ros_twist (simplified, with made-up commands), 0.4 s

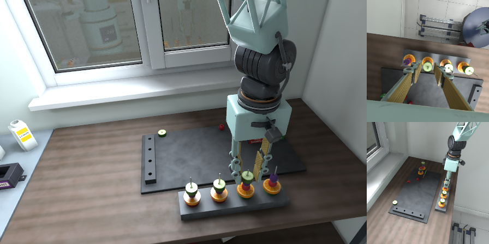R 678 -349 125, 0 0 -100, -53 85 0, 44. Base. Camera 218 -412 659, 69 38 -61, 43 -90 -7

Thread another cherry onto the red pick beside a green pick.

twist: {linear: {x: 0.002, y: 0.000, z: 0.037}, angular: {x: 0.00, y: 0.00, z: 0.00}}
gripper: {position: 0.044}
cmd_vel: {linear: {x: 0.000, y: 0.000}, angular: {z: 0.000}}
